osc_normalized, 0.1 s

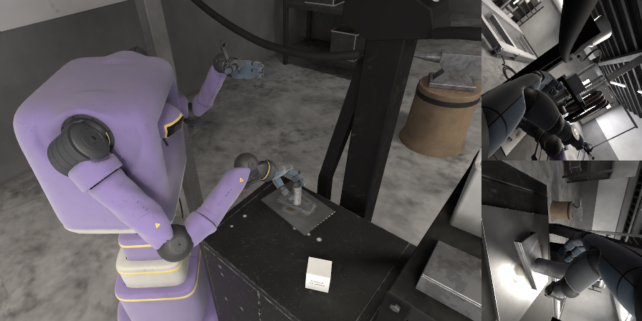R 569 -107 70, 62 -36 -70, 50 87 -1, 57, tips 16 3 106, 26 76 107, 7 76 107. L 432 111 383, -12 -98 15, -99 13 6, 83, tips 17 11 104, 26 -92 107, 7 -92 107. Camera 444 -849 783, -4 79 -62, 100 -1 -8

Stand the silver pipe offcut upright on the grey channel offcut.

[-0.021, 0.012, 0.031, 0.000, 0.000, 0.000, -0.40, 0.000, 0.000, 0.000, 0.000, 0.000, 0.000, 0.000, 0.000, 0.000, 0.000, 0.000, 0.000, 0.000, 0.000, 0.000, -1.00, 0.000, 0.000, 0.000, 0.000, 0.000, 0.000, 0.000, 0.000, 0.000]
